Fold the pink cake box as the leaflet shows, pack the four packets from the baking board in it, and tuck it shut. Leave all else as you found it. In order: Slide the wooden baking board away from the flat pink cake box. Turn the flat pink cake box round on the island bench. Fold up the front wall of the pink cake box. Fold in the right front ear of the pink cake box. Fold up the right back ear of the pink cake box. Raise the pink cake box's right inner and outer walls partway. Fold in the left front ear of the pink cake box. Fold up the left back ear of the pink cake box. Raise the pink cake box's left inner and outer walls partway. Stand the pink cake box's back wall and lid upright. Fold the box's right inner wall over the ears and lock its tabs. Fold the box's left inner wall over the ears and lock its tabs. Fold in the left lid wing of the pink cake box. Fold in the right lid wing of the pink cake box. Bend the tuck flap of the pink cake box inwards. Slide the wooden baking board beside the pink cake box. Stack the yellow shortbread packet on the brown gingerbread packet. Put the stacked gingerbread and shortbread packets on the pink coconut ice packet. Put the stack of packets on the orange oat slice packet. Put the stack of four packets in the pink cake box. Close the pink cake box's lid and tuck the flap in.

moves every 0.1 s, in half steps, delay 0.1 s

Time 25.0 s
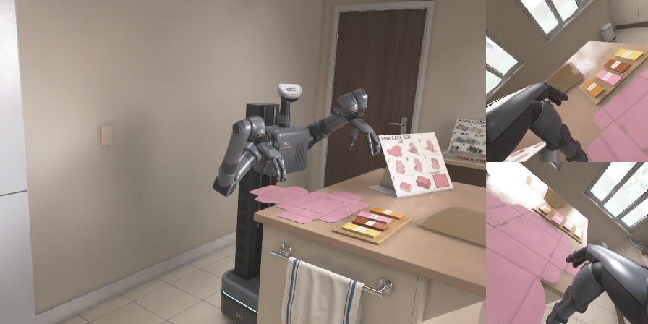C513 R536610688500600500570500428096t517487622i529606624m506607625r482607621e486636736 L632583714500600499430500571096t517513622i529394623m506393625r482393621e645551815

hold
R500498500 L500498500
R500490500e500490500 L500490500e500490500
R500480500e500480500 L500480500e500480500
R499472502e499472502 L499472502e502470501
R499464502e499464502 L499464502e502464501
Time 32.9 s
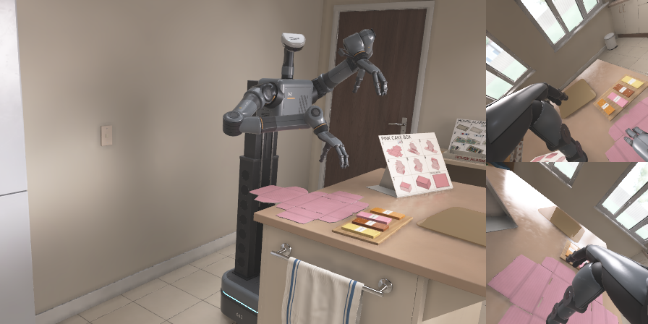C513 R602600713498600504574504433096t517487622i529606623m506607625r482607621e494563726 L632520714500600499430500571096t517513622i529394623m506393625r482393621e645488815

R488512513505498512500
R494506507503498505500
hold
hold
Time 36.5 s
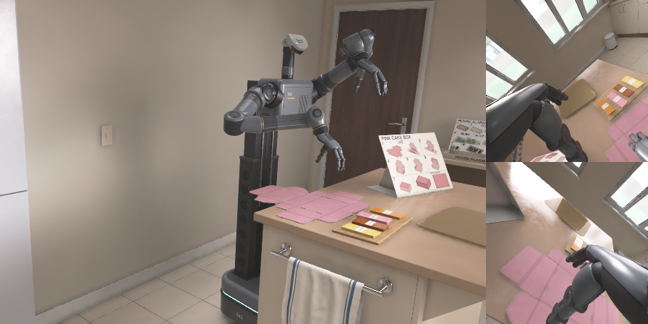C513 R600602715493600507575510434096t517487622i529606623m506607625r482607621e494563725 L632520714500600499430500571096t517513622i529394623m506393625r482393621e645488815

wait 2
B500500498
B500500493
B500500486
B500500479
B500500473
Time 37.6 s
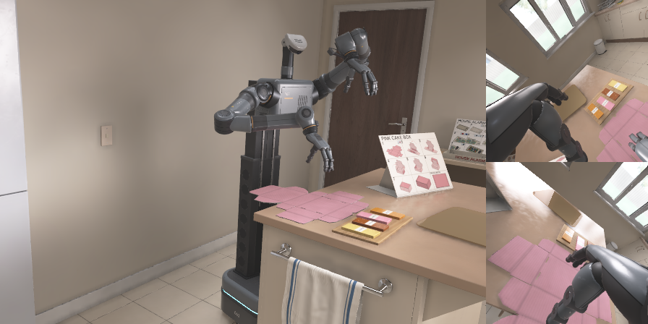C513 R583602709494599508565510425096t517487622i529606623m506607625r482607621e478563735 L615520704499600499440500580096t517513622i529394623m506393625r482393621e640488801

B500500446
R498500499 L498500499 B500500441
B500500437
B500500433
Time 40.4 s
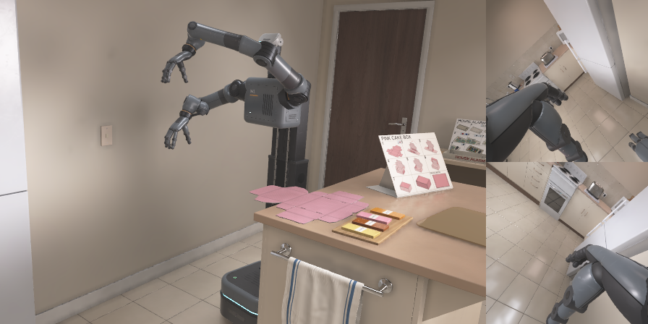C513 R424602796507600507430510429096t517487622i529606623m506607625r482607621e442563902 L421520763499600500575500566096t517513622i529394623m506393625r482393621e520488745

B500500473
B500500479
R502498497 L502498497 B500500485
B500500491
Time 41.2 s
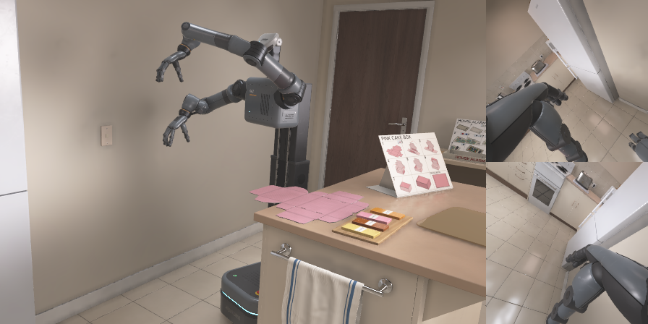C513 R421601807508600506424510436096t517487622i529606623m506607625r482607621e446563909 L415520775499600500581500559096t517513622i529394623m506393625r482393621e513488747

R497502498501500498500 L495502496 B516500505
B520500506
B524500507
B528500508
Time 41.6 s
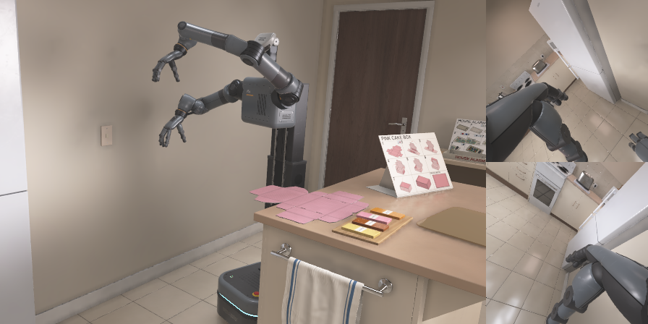C513 R416602801508599507425511435096t517487622i529606623m506607625r482607621e440563904 L411520769499600500580500560096t517513622i529394623m506393625r482393621e509488743

B532500509
B536500511
B540500512
B544501512
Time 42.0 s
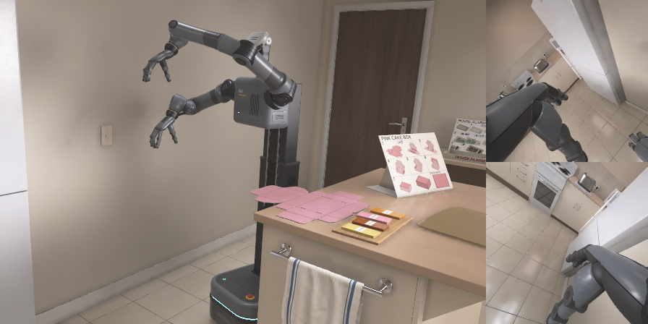C513 R404601788508599507427510433096t517487622i529606623m506607625r482607621e423563889 L400520756499600500578500562096t517513622i529394623m506393625r482393621e498488731

B547501513
B550501513
B553501513
B556501514
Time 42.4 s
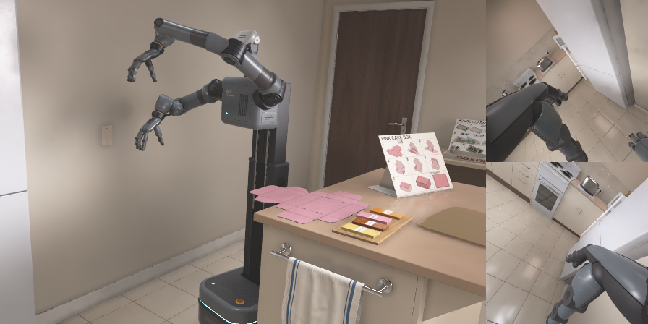C513 R391602771508599507429511430096t517487622i529606623m506607625r482607621e409563876 L389520739499600500576500565096t517513622i529394623m506393625r482393621e489488720

B558501515
B561501515
B563501516
B565501517
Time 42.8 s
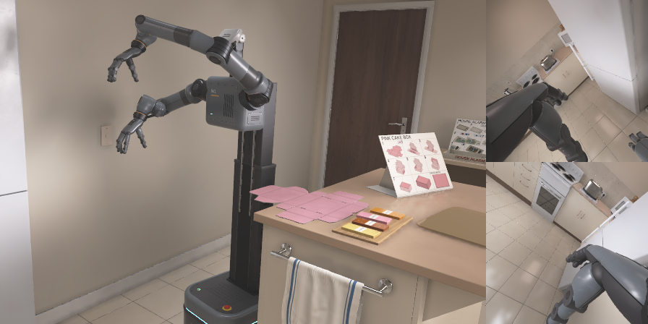C513 R372602746507599508433511426096t517487622i529606623m506607625r482607621e381563847 L371520713499600500572500569096t517513622i529394623m506393625r482393621e470488696

B567501518
B568501518
B569501518
B570501519
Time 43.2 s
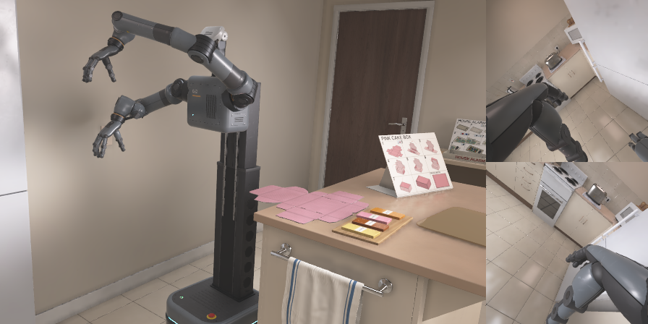C513 R354602718507599508437511423096t517487622i529606623m506607625r482607621e358563820 L355520685499600500568500573096t517513622i529394623m506393625r482393621e455488674

B571501520
R501500499 B572502520
B572502519
B572501518
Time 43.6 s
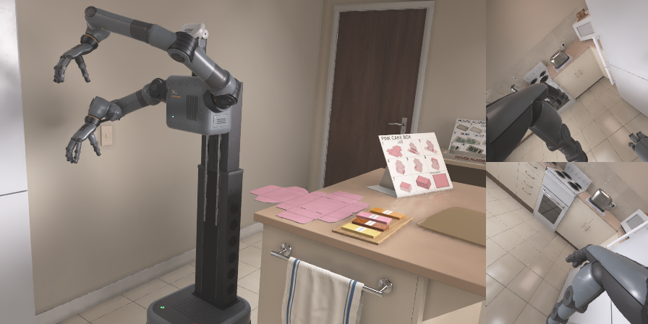C513 R339602691506599508442511420096t517487622i529606623m506607625r482607621e340563797 L341520659499600500564500577096t517513622i529394623m506393625r482393621e443488655

B571501517
B571501519
B570501519
B569501518
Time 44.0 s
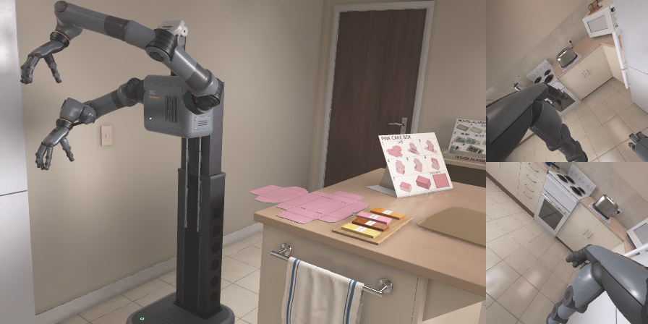C513 R323602660506599509446511416096t517487622i529606623m506607625r482607621e318563766 L327520628499600500560500580096t517513622i529394623m506393625r482393621e429488630

B567501519
B565501518
R501498502 B564501517
B562501516
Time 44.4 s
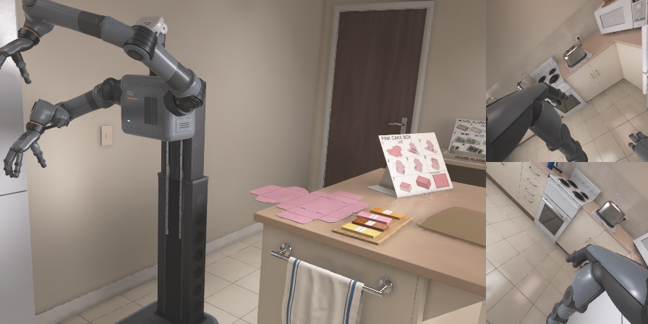C513 R308602626506599509451511413096t517487622i529606623m506607625r482607621e295563727 L314520594499600500555500584096t517513622i529394623m506393625r482393621e415488600

B559501516
B556501515
B554501514
B551501513
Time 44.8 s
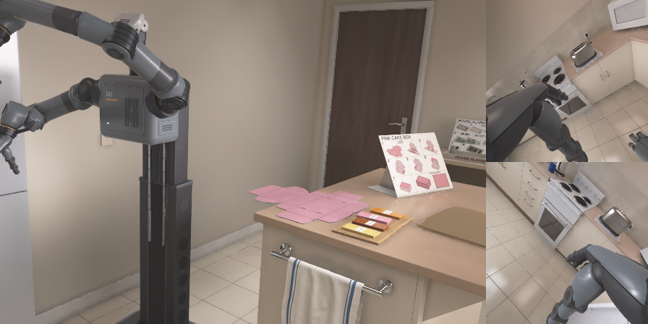C513 R298602599505599510456511411096t517487622i529606623m506607625r482607621e280563700 L306520567499600500551500586096t517513622i529394623m506393625r482393621e406488579

B548501512
B544501511
B540501510
B537501509
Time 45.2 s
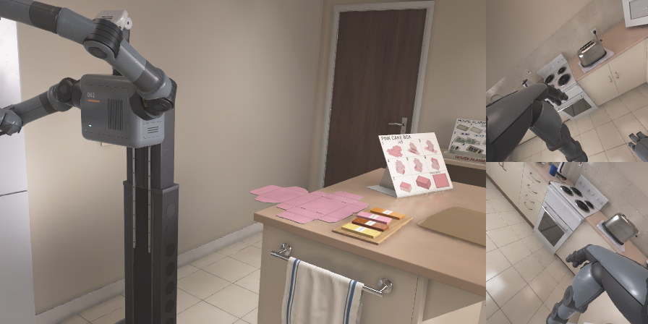C513 R292602579505599510459511410096t517487622i529606623m506607625r482607621e272563683 L301520548499600500548500588096t517513622i529394623m506393625r482393621e402488566

B534501507
B529500506
B525500505
B521500505
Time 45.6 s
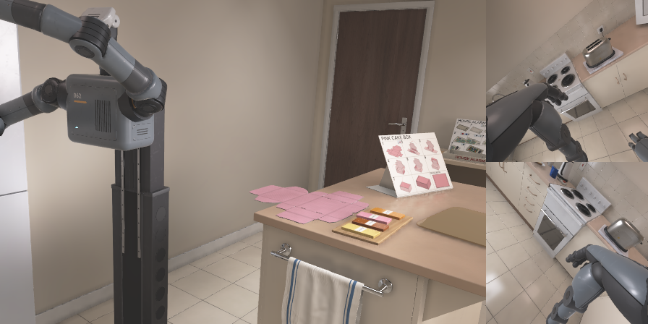C513 R287602563504599510461511408096t517487622i529606623m506607625r482607621e264563667 L297520532499600500545500589096t517513622i529394623m506393625r482393621e397488553

B517500506
B512500504
B508500504
B504500502
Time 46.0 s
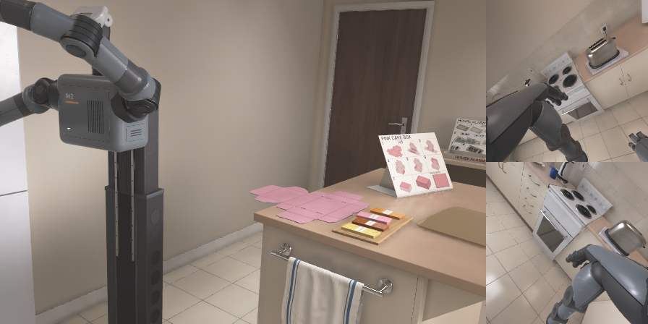C513 R285602555504599510462511408096t517487622i529606623m506607625r482607621e260563658 L295520524499600500544500590096t517513622i529394623m506393625r482393621e395488545

B502500503
B503500506
B505500512
B507500518
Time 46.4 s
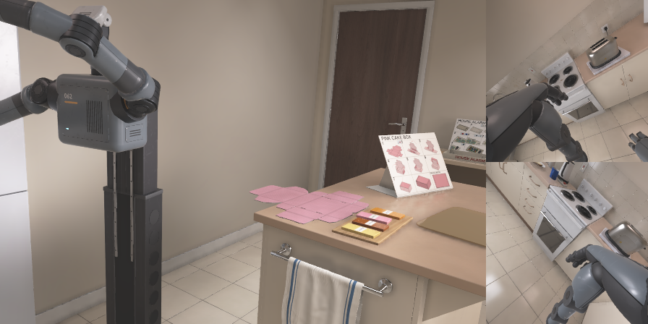C513 R285601553504599510463510407096t517487622i529606623m506607625r482607621e259563654 L296520523499600500543500590096t517513622i529394623m506393625r482393621e396488544

B510501523
L502502495 B513501527
R503500497 L503500497 B516501531
B518501534
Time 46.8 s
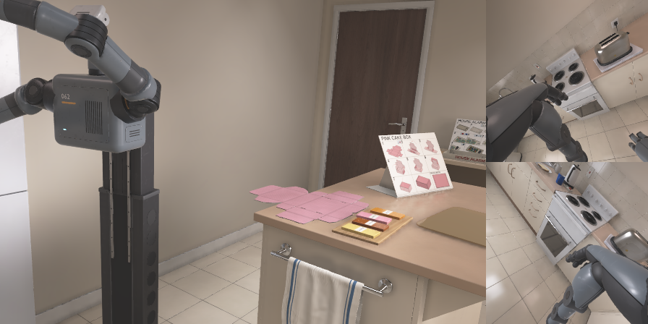C513 R290601543504599510469511405096t517487622i529606623m506607625r482607621e257563644 L302520513499600500537500593096t517513622i529394623m506393625r482393621e400488541

B519501539
B521501544
B524501549
L503500497 B527502553
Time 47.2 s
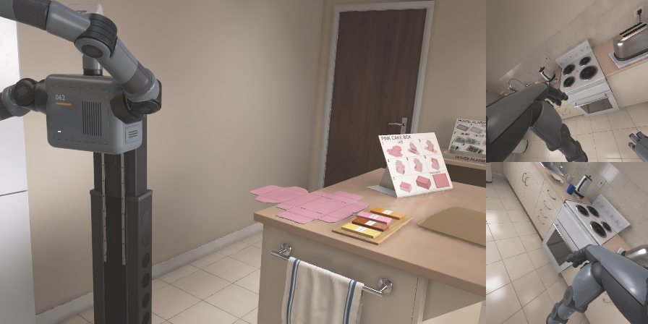C513 R299602524502599510481511402096t517487622i529606623m506607625r482607621e255563620 L315520496499600500526500597096t517513622i529394623m506393625r482393621e409488536

B528502557
B529502560
B531502563
B533502567
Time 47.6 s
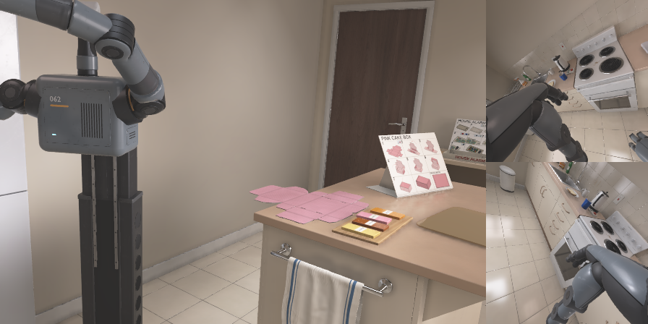C513 R320602496500599511501511401096t517487622i529606623m506607625r482607621e258563577 L341520471499600500506500600096t517513622i529394623m506393625r482393621e427488529

R502500500 B535503571
L504500500 B536503574
R504500498 B537503576
B538503577
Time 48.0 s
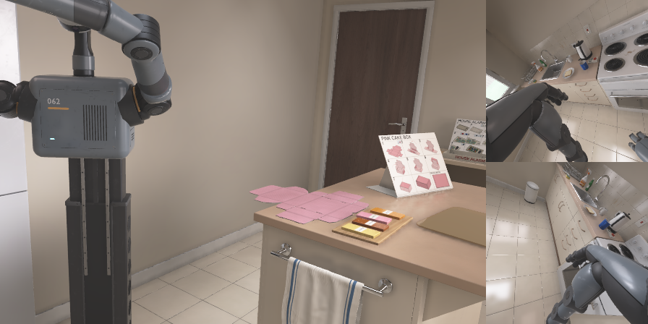C513 R344602474498599510520511403096t517487622i529606623m506607625r482607621e266563545 L370520454499600500487500599096t517513622i529394623m506393625r482393621e441488527

B539503580
B539504582
L504500501 B540504583
B540504583
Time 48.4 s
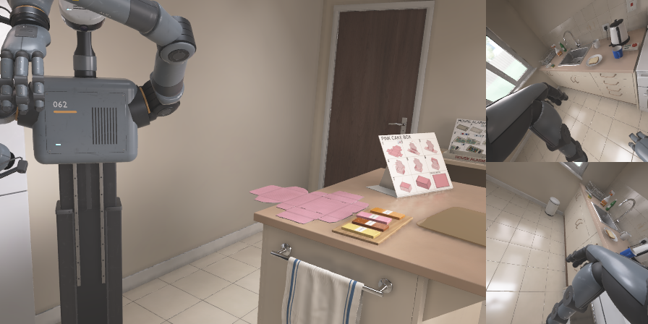C513 R386602450495599510546511412096t517487622i529606623m506607625r482607621e296563493 L416520438500600500460500592096t517513622i529394623m506393625r482393621e467488529

B541504582
B541504584
B541504584
B540504584
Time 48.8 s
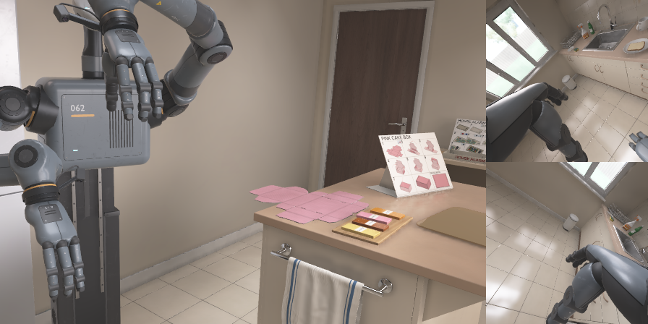C513 R430602440493599508568511427096t517487622i529606623m506607625r482607621e332563457 L463520436500600500437500578096t517513622i529394623m506393625r482393621e488488537

B540504582
B540504581
B540504579
B539504577
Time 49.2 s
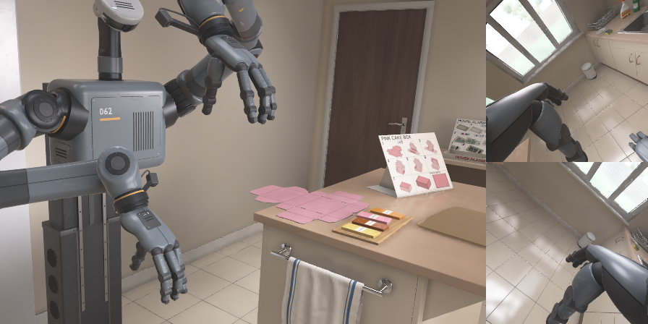C513 R470602441491599506582511444096t517487622i529606623m506607625r482607621e364563438 L502520444500600499421500562096t517513622i529394623m506393625r482393621e501488547

B537504574
B536503572
B535503568
L496498502 B534503566
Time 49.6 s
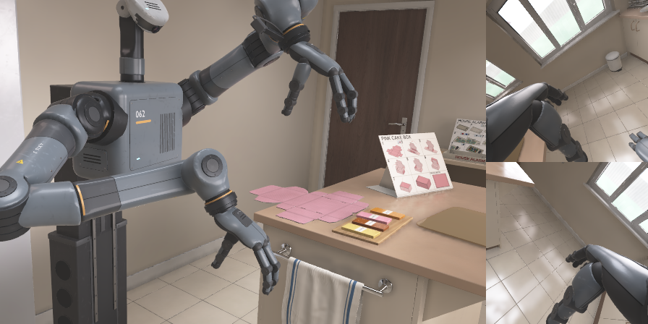C513 R511602452490599504594511466096t517487622i529606623m506607625r482607621e409563423 L541520463500600499409500540096t517513622i529394623m506393625r482393621e515488562

B532503563
B531503559
B529502555
B527502550
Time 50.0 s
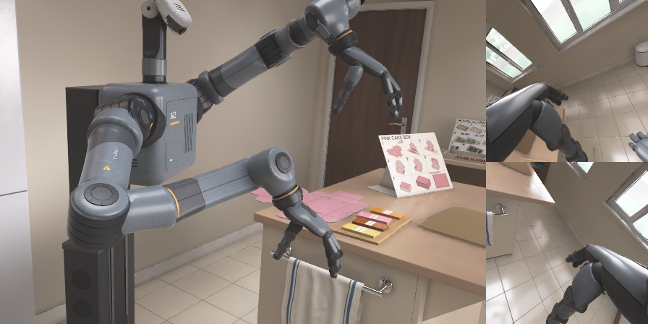C513 R547602471489599501599511490096t517487622i529606623m506607625r482607621e459563419 L574520490500600499402500517096t517513622i529394623m506393625r482393621e526488581

B525502546
B524501543
B522501538
R498500498 B519501535
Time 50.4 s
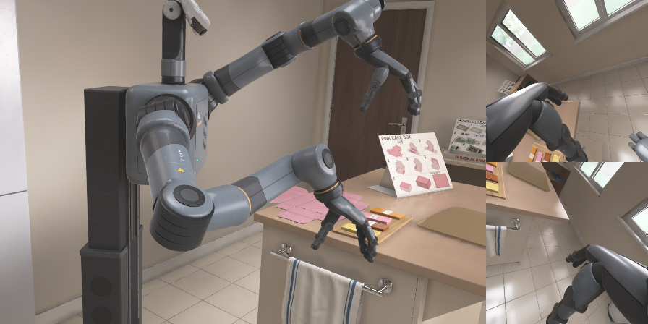C513 R565602487489599500599511504096t517487622i529606623m506607625r482607621e482563422 L590520509500600499400500503096t517513622i529394623m506393625r482393621e529488591

L498498498 B517501532
B515501528
B512501523
B510501519
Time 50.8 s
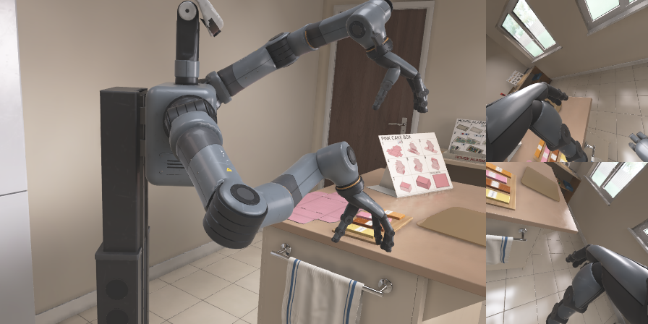C513 R579602500489599499598511514096t517487622i529606623m506607625r482607621e502563427 L600520525500600499400500493096t517513622i529394623m506393625r482393621e531488600

L496500498 B508501516
R498498498 L496500496 B505501511
L498500498 B502501506
hold
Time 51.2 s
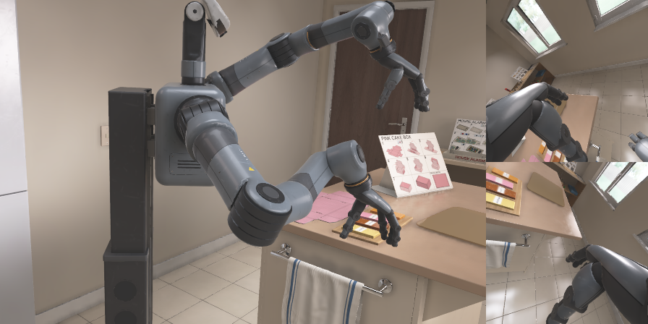C513 R584602507489599498598511519096t517487622i529606623m506607625r482607621e511563430 L605520532500600499401500488096t517513622i529394623m506393625r482393621e532488604

hold
hold
hold
hold
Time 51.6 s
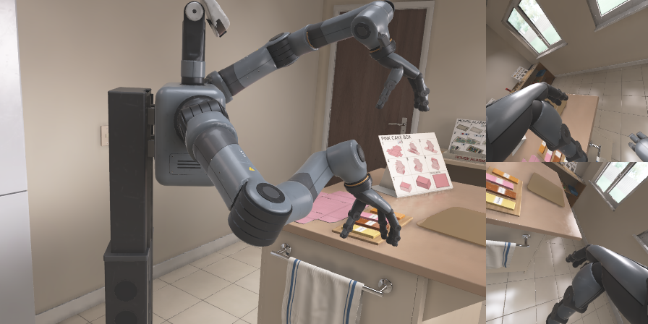C513 R584601507490599498598511519096t517487622i529606623m506607625r482607621e512563430 L604520532500600499401500488096t517513622i529394623m506393625r482393621e532488604

hold
hold
hold
hold
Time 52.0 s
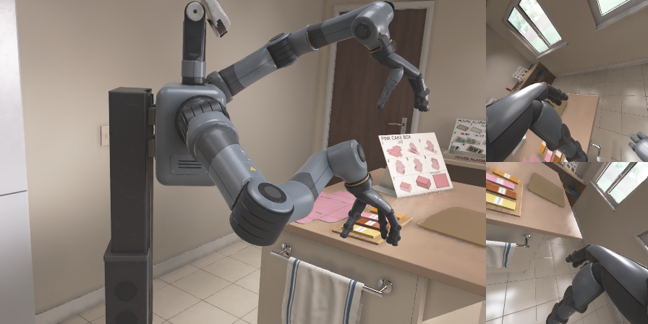C513 R584602507489599498597511520096t517487622i529606623m506607625r482607621e512563430 L605520533500600499401500487096t517513622i529394623m506393625r482393621e532488604

L498502498498500502500
L497508494494502503500
L492514487485502506500
L485520478476502511500
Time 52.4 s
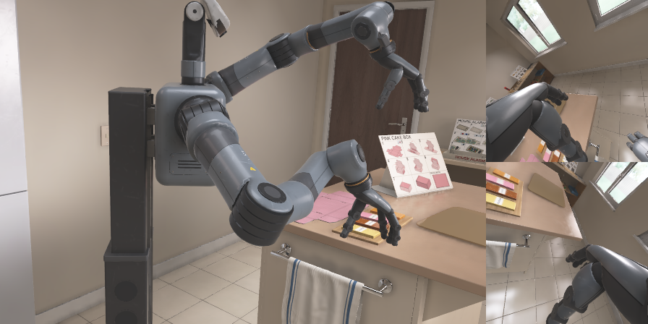C513 R584601507490599498597511520096t517487622i529606623m506607625r482607621e512563430 L604521532499600497401499488096t517513622i529394623m506393625r482393621e532488605

L477522471468504516500e509518523
L472522464459504521500e508522531
L465518459450502526500e511532538
L459510457444500531500e511542544
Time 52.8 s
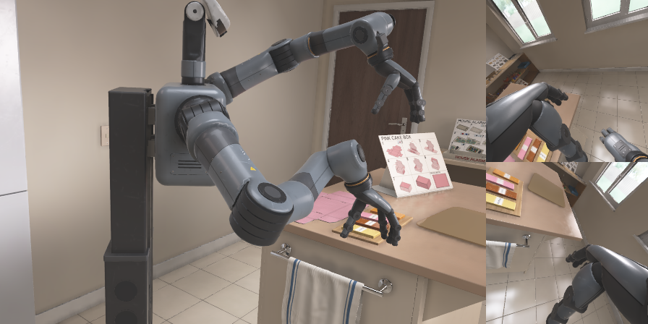C513 R584601507490599498597511520096t517487622i529606623m506607625r482607621e512563430 L598526523485594470402482493096t517513622i529394623m506393625r482393621e534495612

L457498458437496537500e510548548
L456482462430490544500e505550555
L459464473423486551500e503556559
L467446488420480557500e498566564
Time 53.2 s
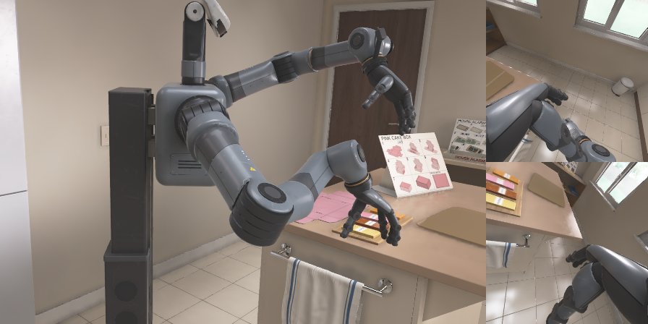C513 R584601507490599498597511520096t517487622i529606623m506607625r482607621e512563430 L588523513464562430411454505096t517513622i529394623m506393625r482393621e536505623

L483434508417476564500e492570565
L501424528416472572500e483572568
L522424553418466578500e478572566
L541434580419462585500e467570569
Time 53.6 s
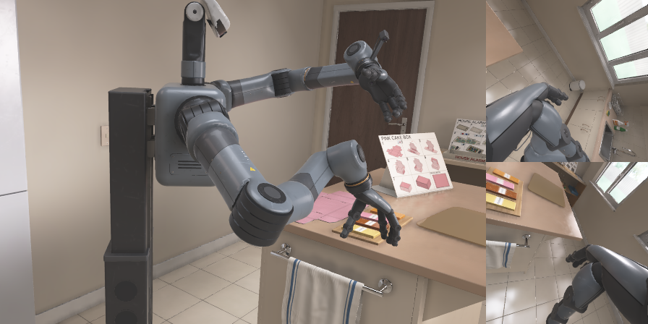C513 R584601507490599498597511520096t517487622i529606623m506607625r482607621e512563430 L586505515468491406439426528096t517513622i529394623m506393625r482393621e533520637

L558454602420460593500e459574568
L574480622421460597500e452570565
L580514635427460602500e446564560
L579552641433458605500e439560557
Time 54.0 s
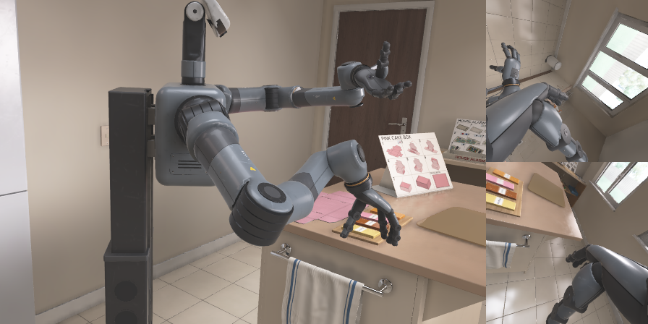C513 R584602507490599498597511520096t517487622i529606623m506607625r482607621e512563430 L599495535514439422476422557096t517513622i529394623m506393625r482393621e526530648

L567588639436458607500e433556552
L548624633442460610500
L525652620446462610500
L497670604452464609500e427530537
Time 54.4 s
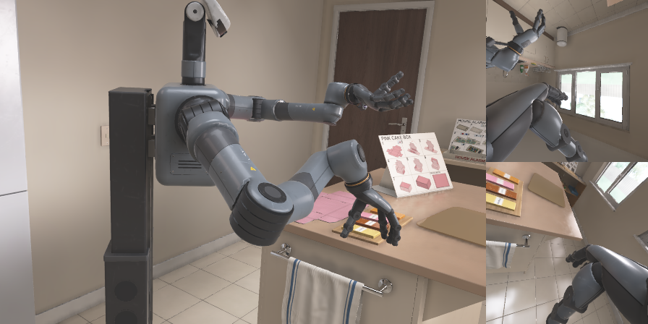C513 R584601507490599498597511520096t517487622i529606623m506607625r482607621e512563430 L617518570586458471509457590096t517513622i529394623m506393625r482393621e507543662

L467680587459466606500e427520533
L437684567465470604500e430514528
L413676550469470601500e433508524
L389664533474474598500e439500519
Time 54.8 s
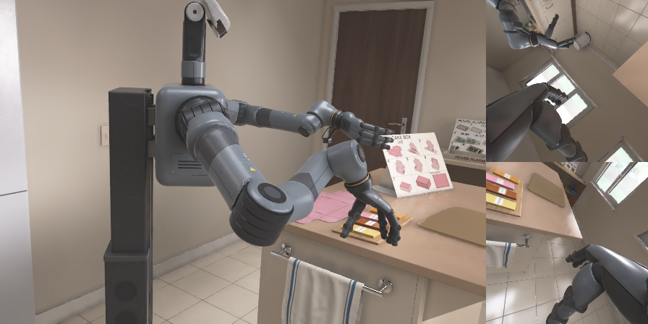C513 R584601507490599498597511520096t517487622i529606623m506607625r482607621e512563430 L608559589596529496506494600096t517513622i529394623m506393625r482393621e492546668

L374646523480476592500e444498515
L366624512485480587500e452490512
L365604503488482579500e456488511
L367584500491486573500e463488507
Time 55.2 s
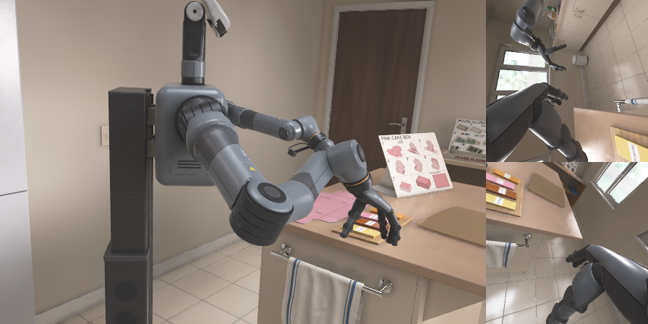C513 R584602507489599498597511520096t517487622i529606623m506607625r482607621e512563430 L584588593564577502490506599096t517513622i529394623m506393625r482393621e483545671

L375562497494490566500e469488506
L390546496495492556500e473490505
L406534494498494546500e481490504
L424522495500496536500e486494502
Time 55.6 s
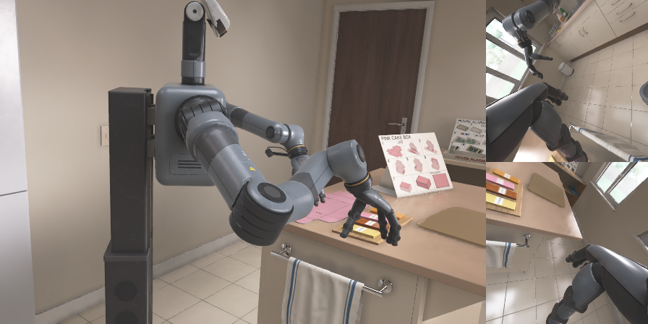C513 R584602507489599498597511520096t517487622i529606623m506607625r482607621e512563430 L553605592517599500478504597096t517513622i529394623m506393625r482393621e474542672

L446514495499496526500
L468508498500498516500
L488502501
hold
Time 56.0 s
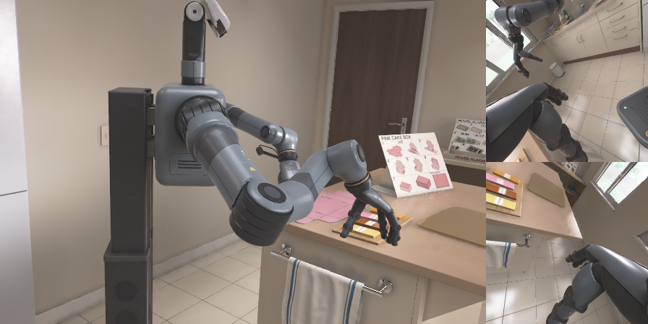C513 R584601507490599498597511520096t517487622i529606623m506607625r482607621e512563430 L542608592500600500475500597096t517513622i529394623m506393625r482393621e473541672

L500500500
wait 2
Lm500504500
Lm500524498r501516502
Lm500550481r504543493
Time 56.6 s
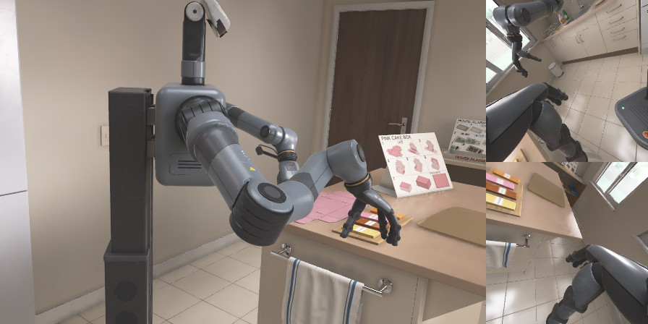C513 R584601507490599498597511520096t517487622i529606623m506607625r482607621e512563430 L542608592500600500476500597096t517513622i529394623m506396625r482394621e473541672

Li500501500m500555457r505562466
Lm500535457r503547448
Lm500513474r501521456
hold
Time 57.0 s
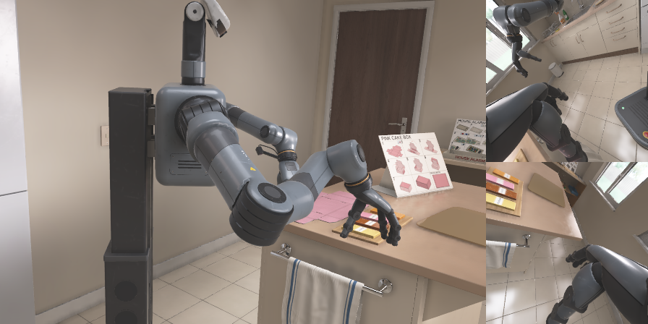C513 R584601507490599498597511520096t517487622i529606623m506607625r482607621e512563430 L542608592500600500476500597071t517513622i529395624m506455582r487459580e473541672

Lm500501495r500500493
B500500500
B503500505
B509500514
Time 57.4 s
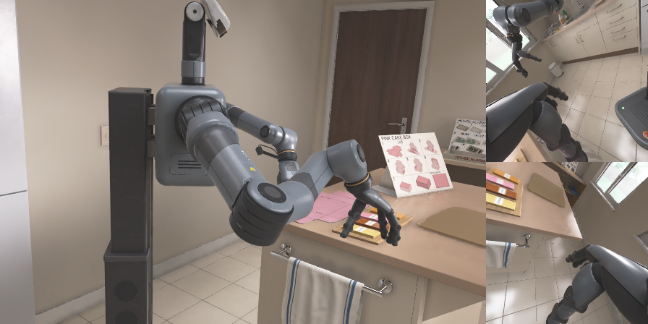C513 R584601507490599498597511520096t517487622i529606623m506607625r482607621e513563430 L542608592500600500475500597071t517513622i529395624m506456575r487459567e472541672

B517500525
R505502505 Le484542496 B524501533
B531501540
B536501546
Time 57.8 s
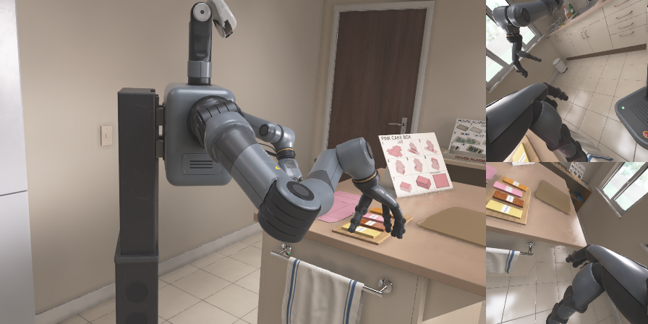C513 R595601524490599497595510531096t517487622i529606623m506607625r482607621e537563440 L544608602500600500465500594071t517513622i529395623m506456575r487459567e463546675

L501500502 B541501553
B544501562
R501500503 Le496508499 B546502568
B548502573
